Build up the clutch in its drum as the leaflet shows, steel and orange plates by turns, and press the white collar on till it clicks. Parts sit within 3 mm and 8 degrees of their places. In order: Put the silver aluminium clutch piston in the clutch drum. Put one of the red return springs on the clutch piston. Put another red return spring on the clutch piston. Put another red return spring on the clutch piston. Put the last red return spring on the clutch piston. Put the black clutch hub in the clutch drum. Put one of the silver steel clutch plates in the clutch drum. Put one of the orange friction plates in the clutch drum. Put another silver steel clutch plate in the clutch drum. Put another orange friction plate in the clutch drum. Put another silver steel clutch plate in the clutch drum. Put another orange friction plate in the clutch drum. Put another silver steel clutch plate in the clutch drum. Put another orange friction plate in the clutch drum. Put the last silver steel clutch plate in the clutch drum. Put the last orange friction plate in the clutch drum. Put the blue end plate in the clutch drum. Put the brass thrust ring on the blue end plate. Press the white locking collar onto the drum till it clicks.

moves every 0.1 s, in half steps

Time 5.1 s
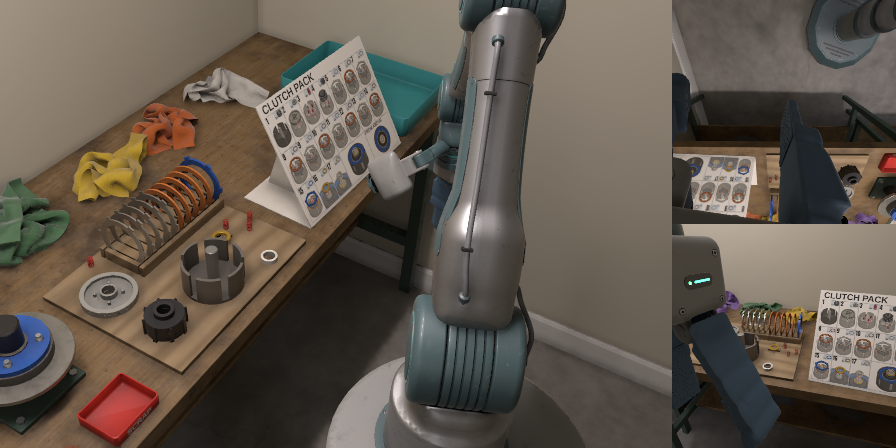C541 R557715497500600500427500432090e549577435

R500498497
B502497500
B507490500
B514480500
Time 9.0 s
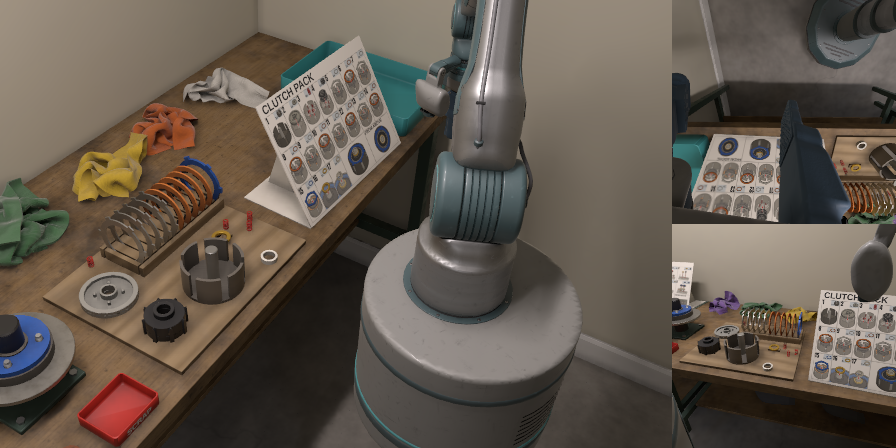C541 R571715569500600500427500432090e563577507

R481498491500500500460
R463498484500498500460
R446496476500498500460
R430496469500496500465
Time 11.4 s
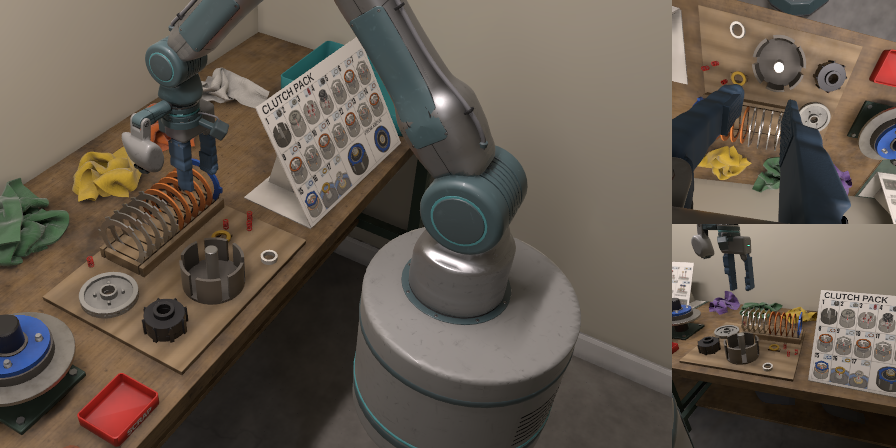C541 R439715518499600498442498419046e501585485

R385496454498494501500
R383498454499496503500
R385502454499496503500
R390508457499496503500
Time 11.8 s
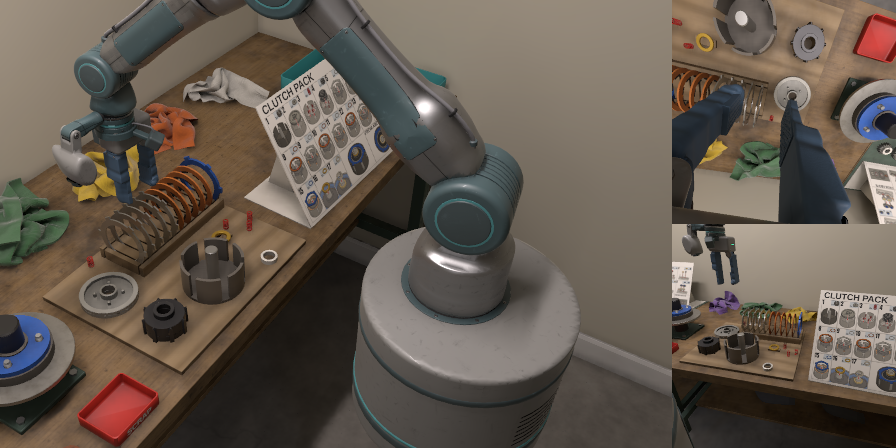C541 R413715508499600498445498417046e487596481

R411524465499496503500
R434540475498496504500
R464540487
R486532497
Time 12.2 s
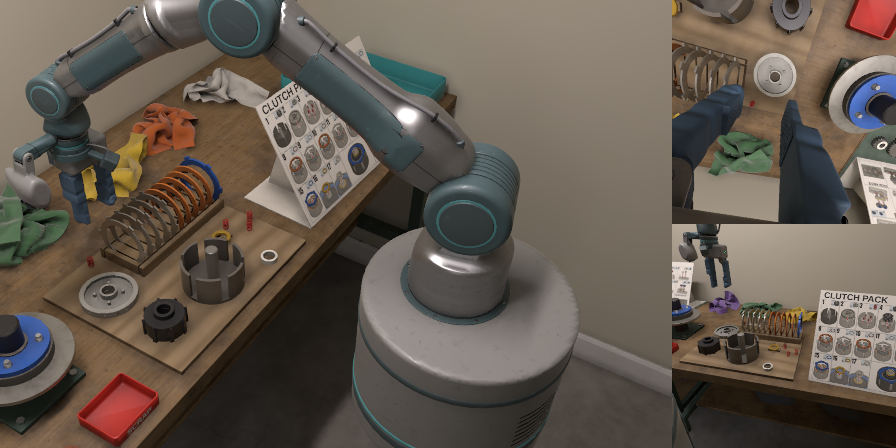C541 R398722502499600497447497415046e476607479

R500516500
hold
hold
hold
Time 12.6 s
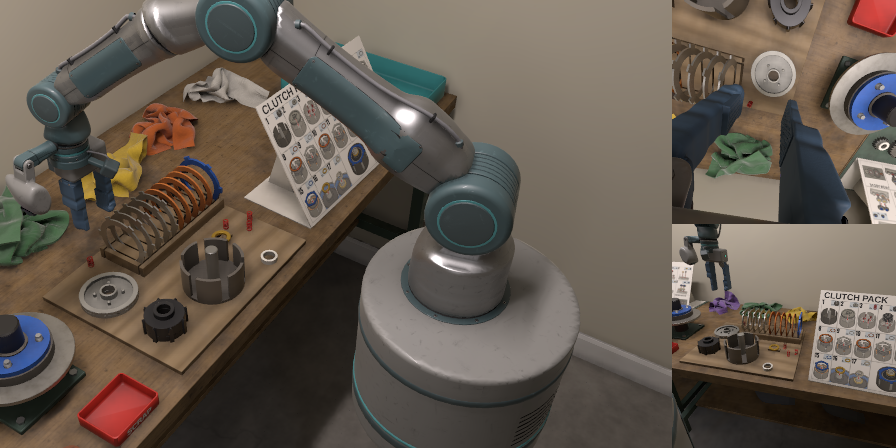C541 R397725502498600497447496415046e475609479

hold
hold
R506496501
R506494501
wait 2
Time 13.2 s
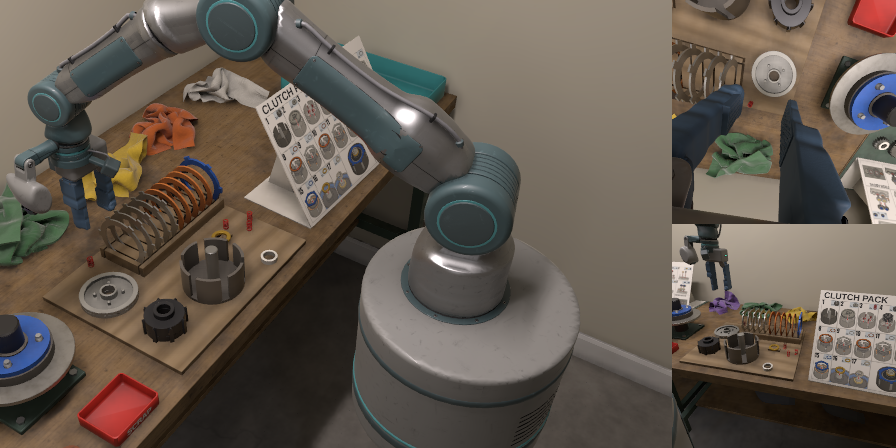C541 R397725502498600497447496415046e476608479

hold
R504500500
R504508500e496518500
R503522501e496532500
R503534501e496544500
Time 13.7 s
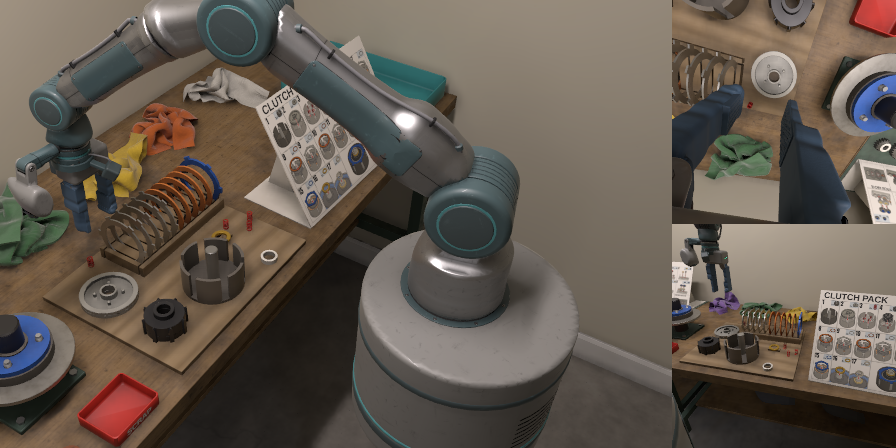C541 R397728502498600497447496415046e475611479

R503542501e494550501
R504548500e494552501
R503546498e494552501
R502540499e496550500
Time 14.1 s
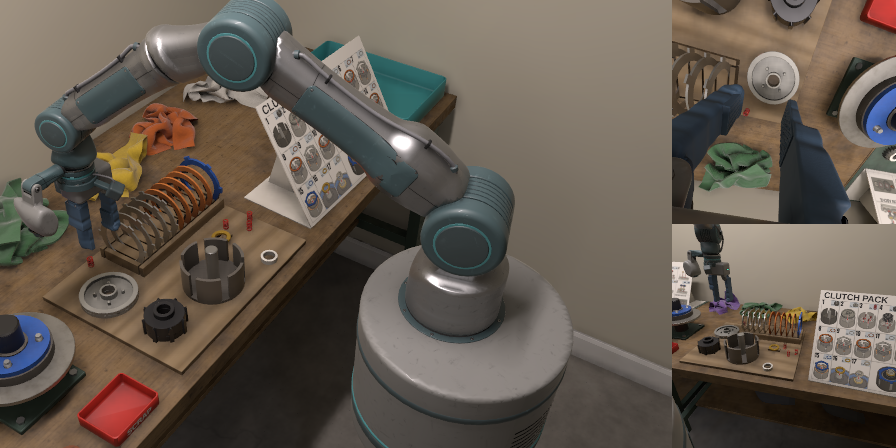C541 R397738502498600497447496415046e475621479

R503536501e496548500
R503536501e497546502
R503538501e496546500
R503536501e496546500
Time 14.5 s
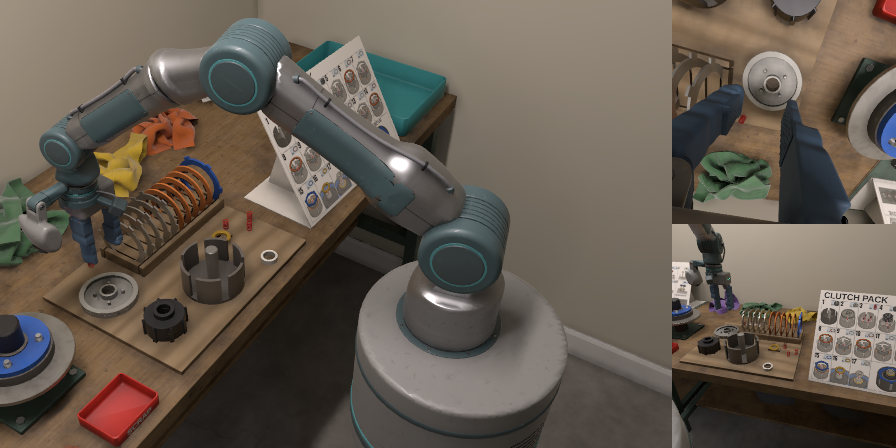C541 R397747502498600497447496415046e475630480

R504534500e497546499
R504540500e496548500
R502538499e496548500
R502536499e496548500
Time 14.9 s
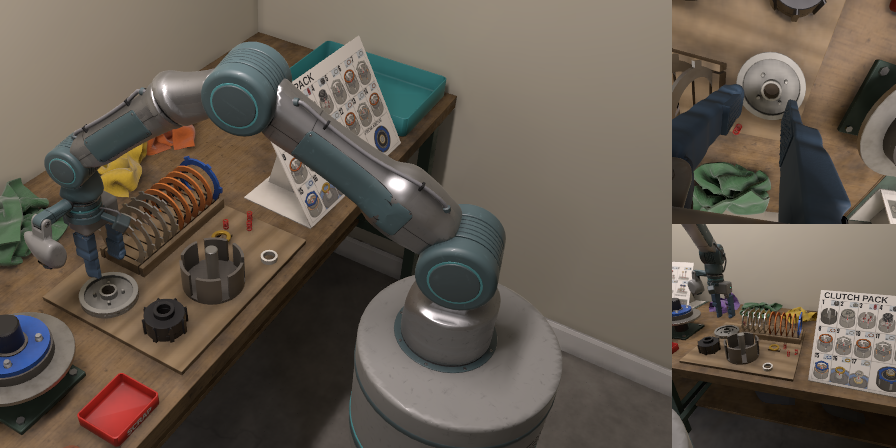C541 R397756502498600497447496415046e475639480

R503538501e497548499
R504536500e498546501
R503524501e500540500
R503510501e500526500
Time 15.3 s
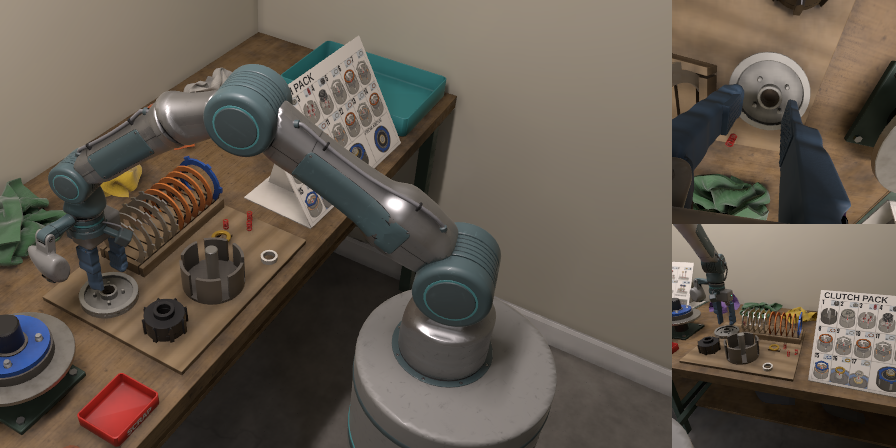C541 R397764502498600497447496415046e476647479

hold
hold
hold
hold
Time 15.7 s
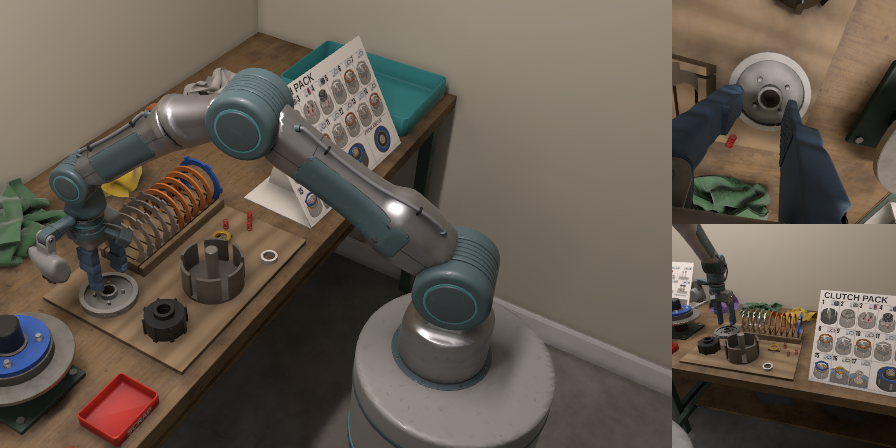C541 R397764502498600497447496415046e476648479

hold
R502508499
R503520498
R504530500
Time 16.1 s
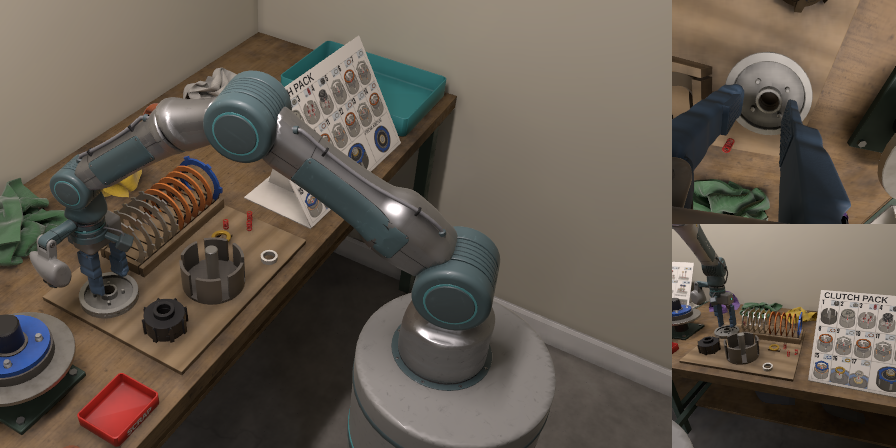C541 R397768502498600497447496415046e475649480

R504534500
R503528501
R503520501
R504510502
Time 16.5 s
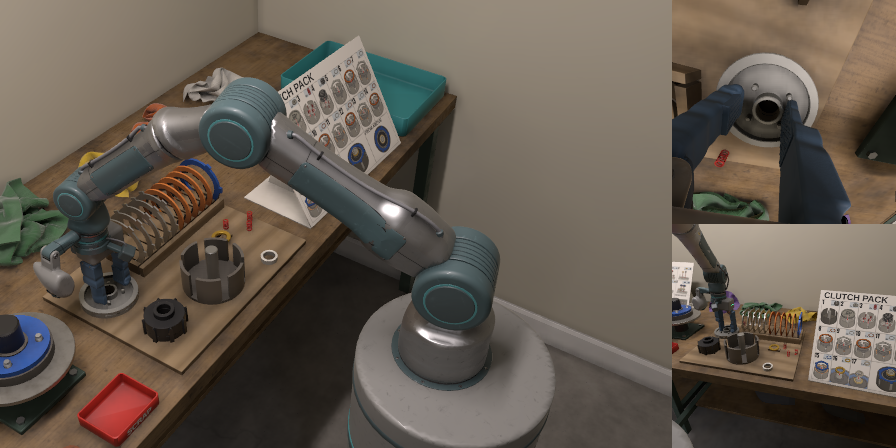C541 R398774502498600497447496415046e473653480

hold
hold
R504496500500502500480
hold
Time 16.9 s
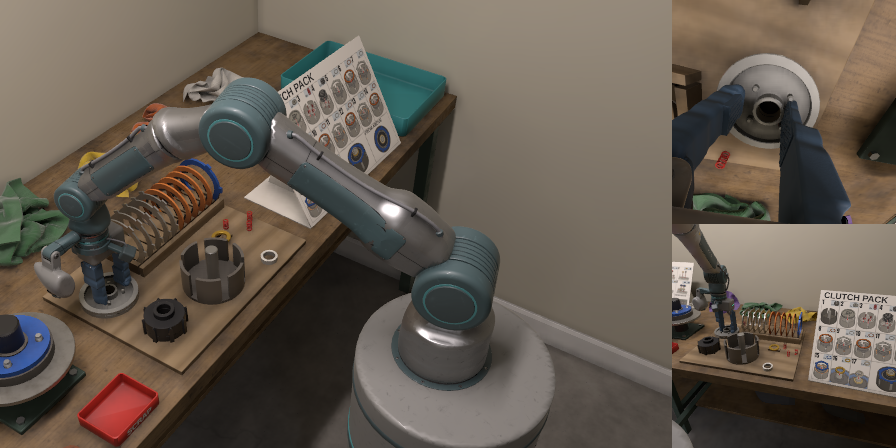C541 R398774503498600497446496416038e473653480

R503498501
hold
hold
hold
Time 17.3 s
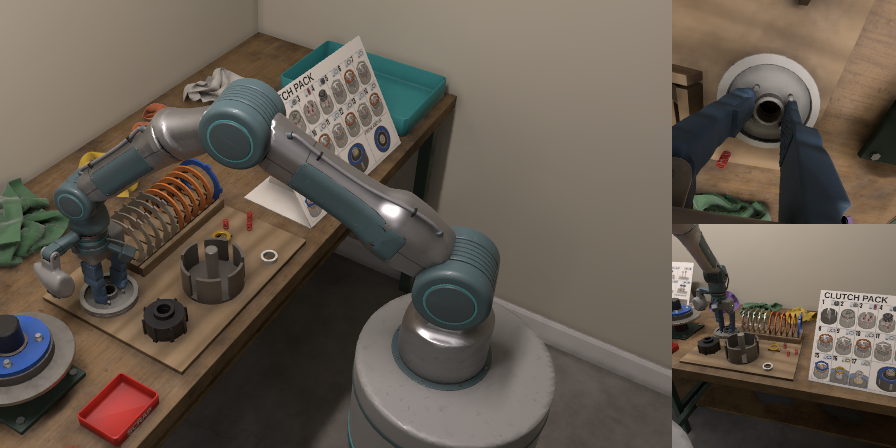C541 R398774503498600498446497416034e473653480

R502484499
R502466499
R503438501
R507414500
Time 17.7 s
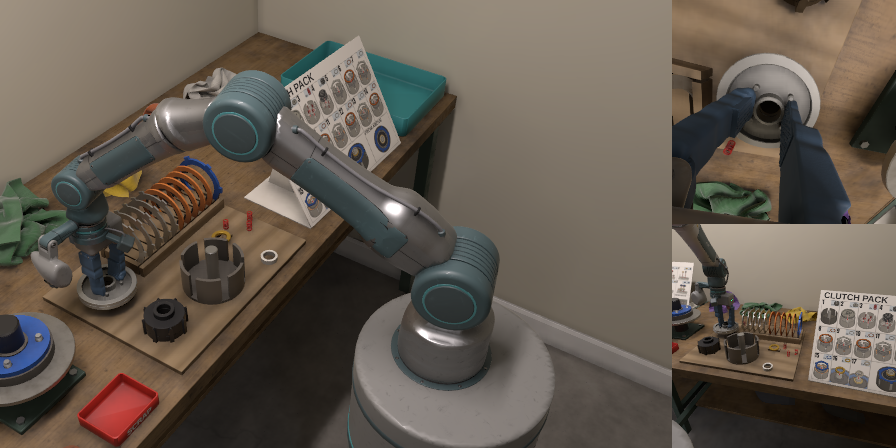C541 R398767503498600497446496416033e475649480

R513392501
R528386506
R561404514500498500500
R592430522
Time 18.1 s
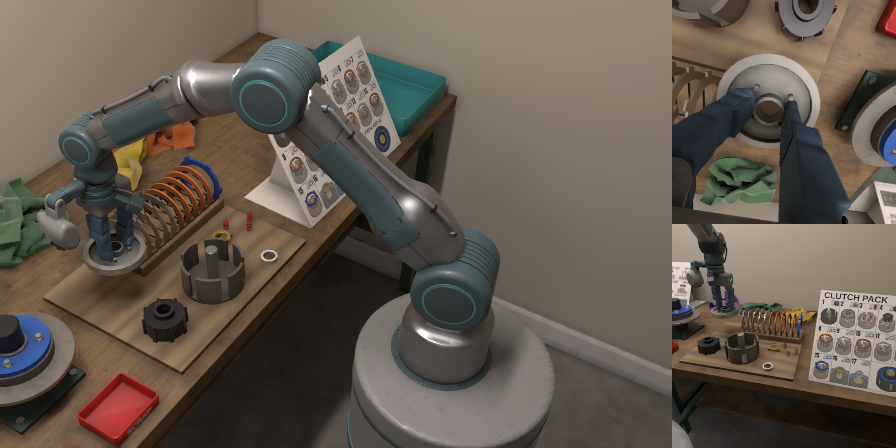C541 R407744505497600497447496415033e486636478

R613460526
R619484530501498497500
R622498530
R619502530
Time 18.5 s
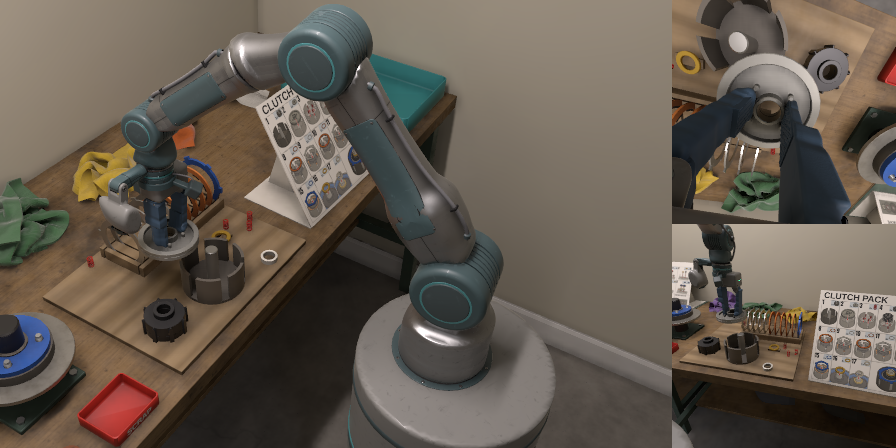C541 R429741510497600497448496415033e502622479

R606510525
R584520519502498499500
R552526513
R526524505
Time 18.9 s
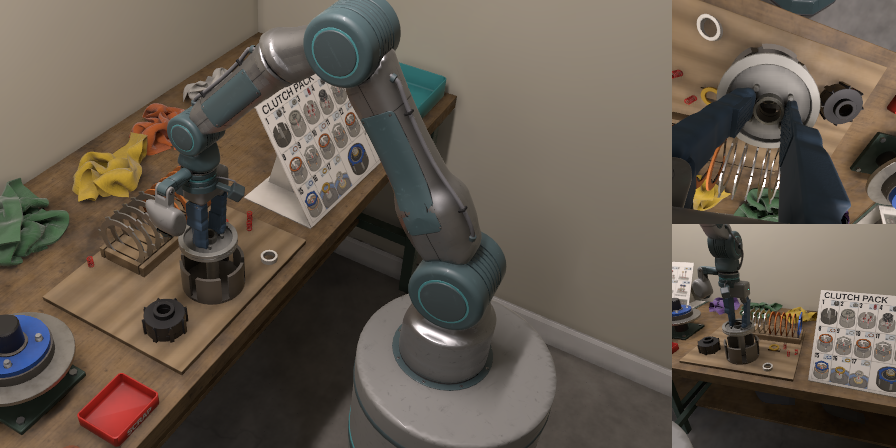C541 R447746514497600497448496414033e511617480

R510514501
hold
hold
hold
R503504501499498498500
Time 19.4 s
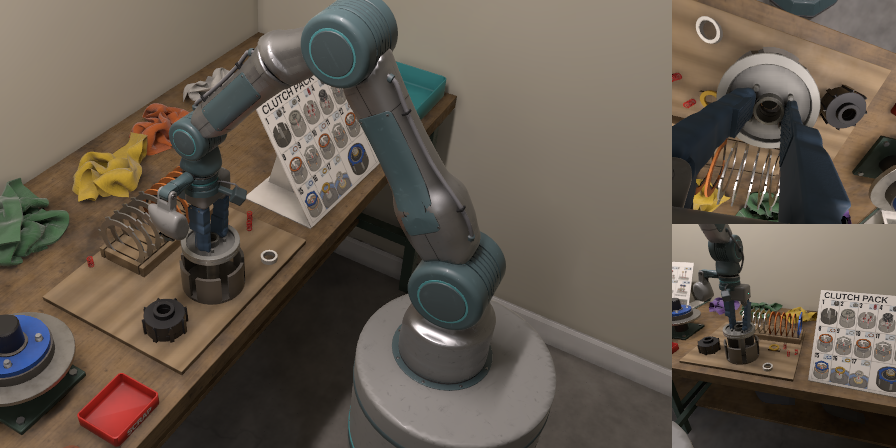C541 R448748514498600498448497414033e510618481

R502514503
R502520503
R503522501
R503530498
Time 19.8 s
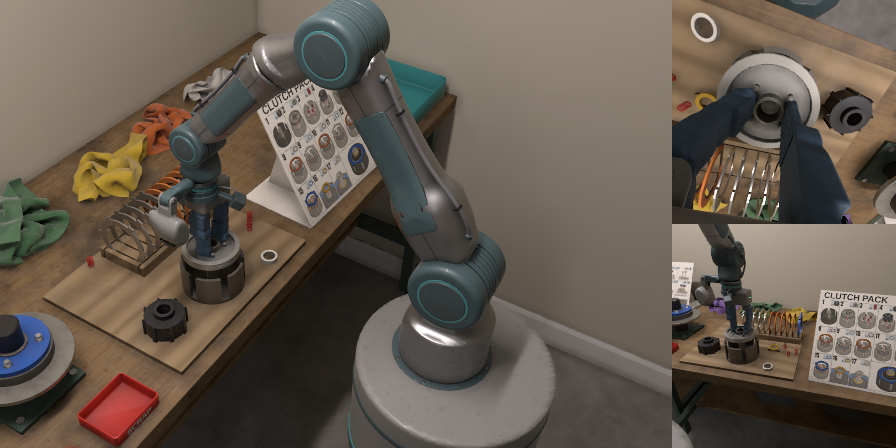C541 R448752515499600497449497414033e507620483

R502540499
R502544499
R502544499
R502542499
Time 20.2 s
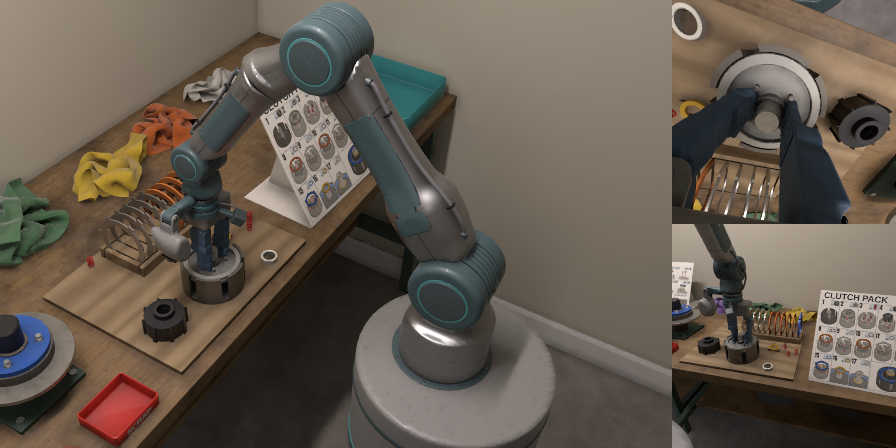C541 R448762515499600497449497414033e502625486

R502540499
R502534499
R503524501
R503510501
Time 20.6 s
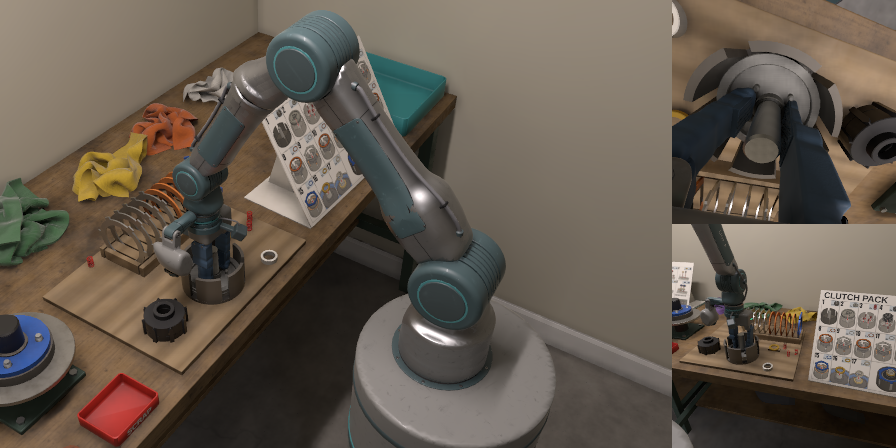C541 R448771515499600497449497414033e498629488

hold
hold
R502496499500498500510
R502498499500498500505
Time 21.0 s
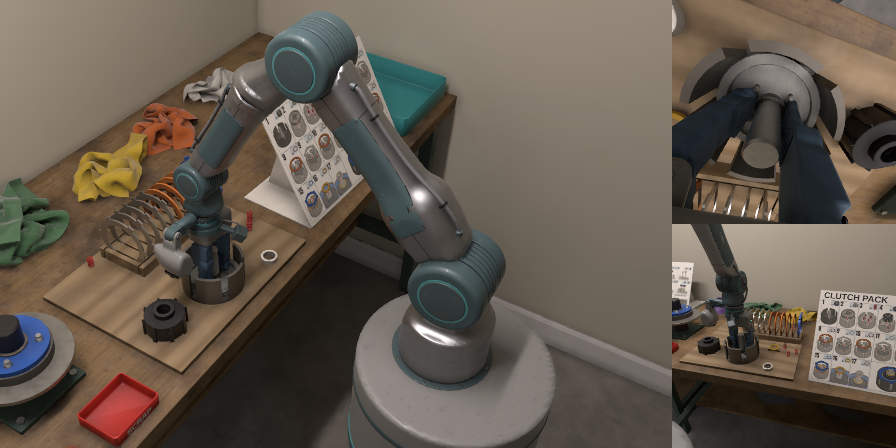C541 R448771515499600497450497414033e497629488

hold
R502496499
hold
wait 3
R502484499
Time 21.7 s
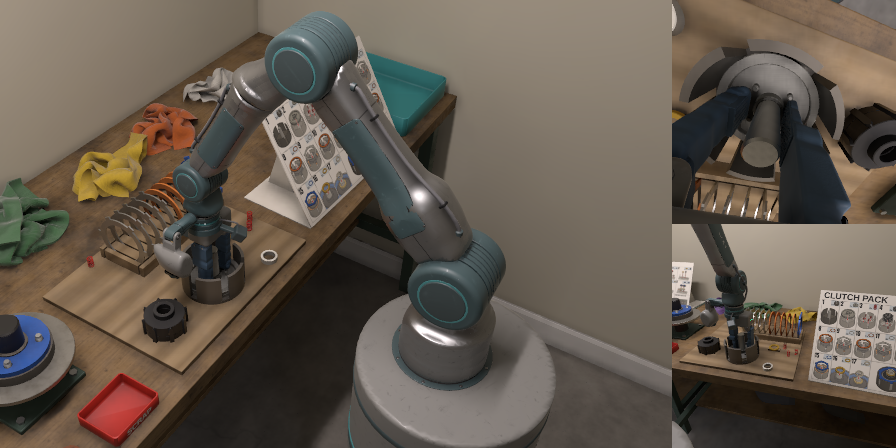C541 R448771515499600497450497414039e497629488

R502466499
R503442498
R504422500
R504406507500502500500
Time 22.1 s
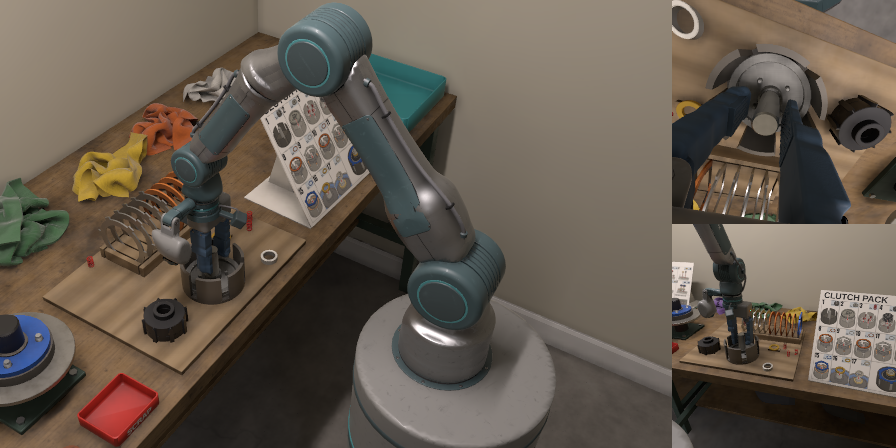C541 R448760515499600497450497414039e503623485

R508404523502504499500
R517430562502508499500
R526464599501514497480
R531488619499518498500
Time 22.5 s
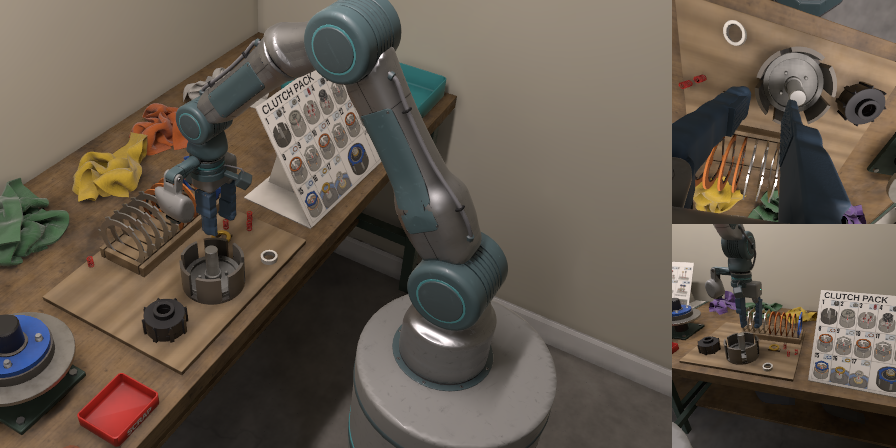C541 R450745524499600498446498416039e511619486

R534496621502518499500
R536500619502518499500
R534504617503518498500
R529528611503516497500
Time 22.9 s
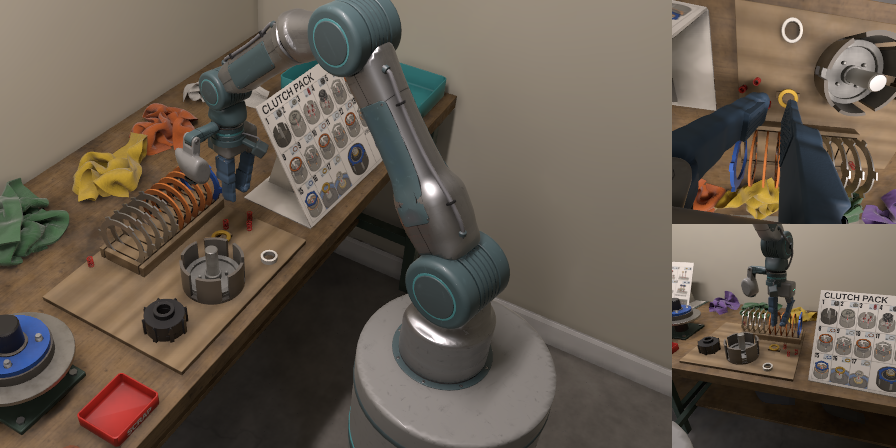C541 R457745550499600498435498424019e512625499

R525552595503514497500
R519570564
R511574531503504500500
R504560510
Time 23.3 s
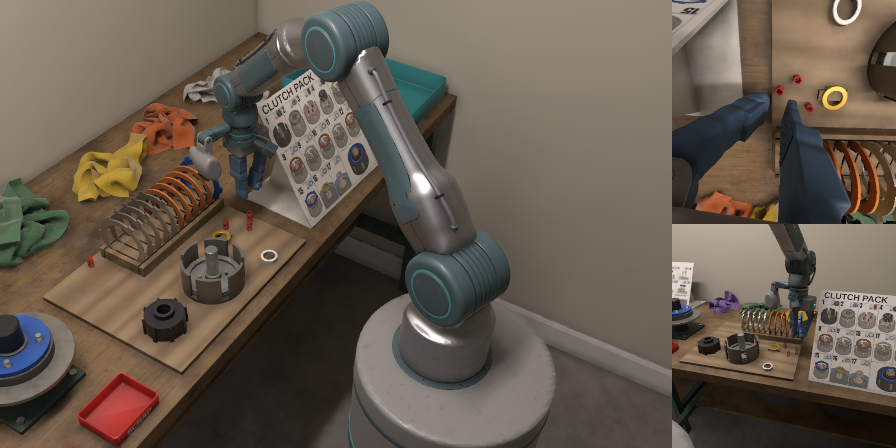C541 R462757568501600498429499430019e509635511

R500538500
R500516497
R500504497
hold
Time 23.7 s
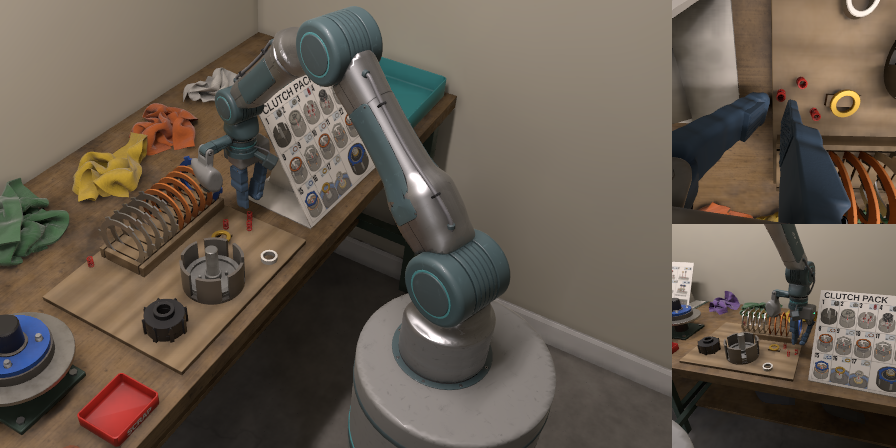C541 R462765569501600499428500430019e508637513

hold
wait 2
R499498496
hold
hold
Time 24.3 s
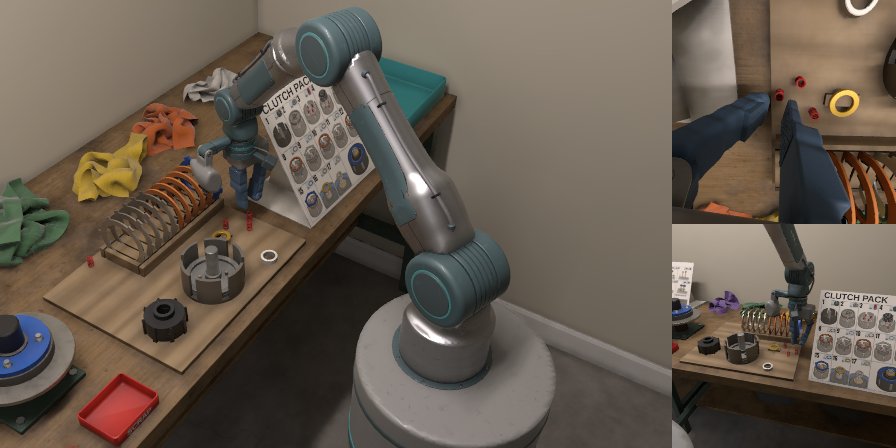C541 R462765568501600499428500430019e507637513

hold
R501508499
R501520499
R501532499501500501500
